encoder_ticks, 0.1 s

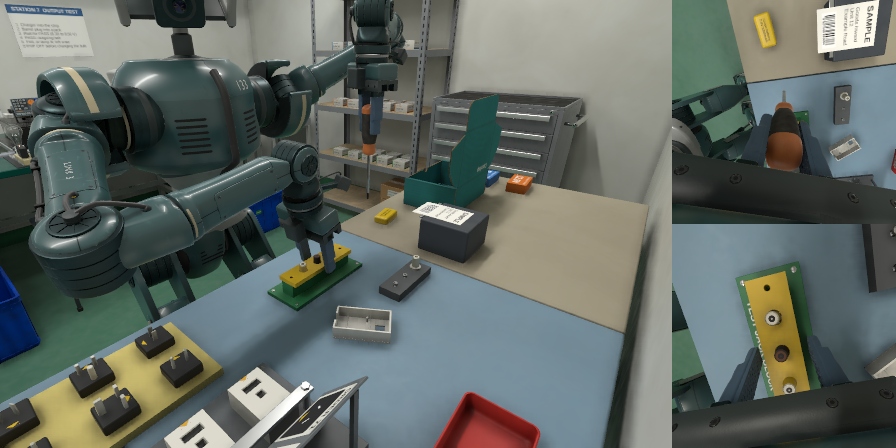R joints 72 21 -81 113 -104 86 -1, 353 23 48, -1 22 -98, 100 1 -1, 53. L joints 137 57 -107 123 -57 96 134, 326 219 265, 0 -1 -100, 94 -34 0, 29. Torso joints 345. Base. Camera 775 -405 413, -59 68 -43, 76 65 -1
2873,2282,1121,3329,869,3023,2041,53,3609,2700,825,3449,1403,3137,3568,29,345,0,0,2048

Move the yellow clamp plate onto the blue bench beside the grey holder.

2871,2282,1120,3328,867,3022,2040,13,3609,2700,826,3448,1403,3138,3568,0,345,0,0,2048
